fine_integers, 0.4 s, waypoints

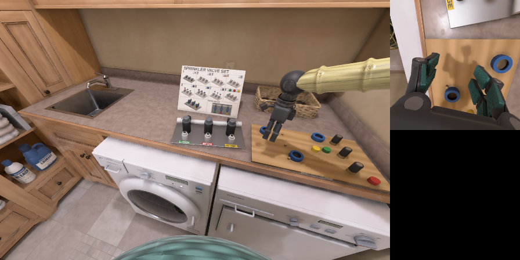R 656 -292 128, 0 1 -100, 89 -46 -1, 70. Base. Camera 135 7 557, 76 7 -65, 10 -100 0
65587,-29236,12819,-26800,-16252,6,6977,0,0,0

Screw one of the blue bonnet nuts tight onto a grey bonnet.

65446,-29852,11819,-26839,-16278,54,6979,3,5,-1
